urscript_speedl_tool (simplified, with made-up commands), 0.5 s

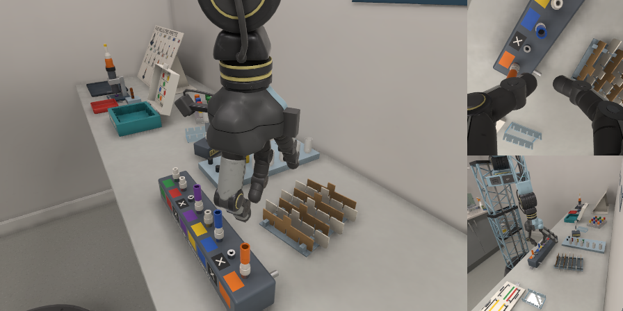R 17 273 343, 2 100 4, 47 -5 88, 19, tips 0 -22 176, 30 118 163, 0 20 178, -30 114 166. Base. Camera 434, -1 50 87, 100 2 0

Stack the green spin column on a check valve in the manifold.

speedl(in_tool([0.080, 0.216, 0.034, 0.00, 0.00, 0.00]), a=5)
rq_move(221)
set_thumb([0.000, -0.002, -0.001])
set_index([0.000, 0.010, -0.010])
set_middle([0.000, 0.000, 0.000])
set_ring([0.000, 0.010, -0.009])
set_base([0.000, 0.000, 0.000])
